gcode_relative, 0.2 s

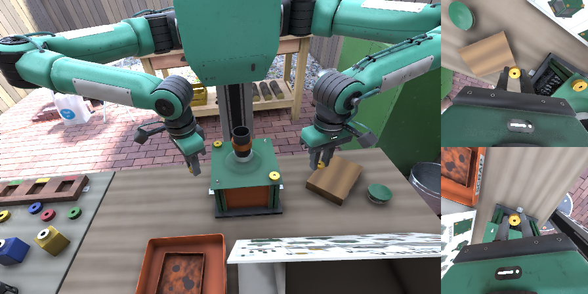R 510 -129 979, 0 0 -100, -84 -54 0, 25. L 504 206 947, 0 1 -100, 29 -96 -1, 24. Base. Camera 912 -6 1392, -75 -8 -65, 0 99 -12

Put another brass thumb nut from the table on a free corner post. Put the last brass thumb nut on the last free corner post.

T1 G91 G1 X17.3 Y29.3 Z18.3 A-0.1 B0.2 C7.0 S0.3
T2 G91 G1 X-25.6 Y-31.9 Z22.1 A0.1 B-0.1 C8.0 S0.5
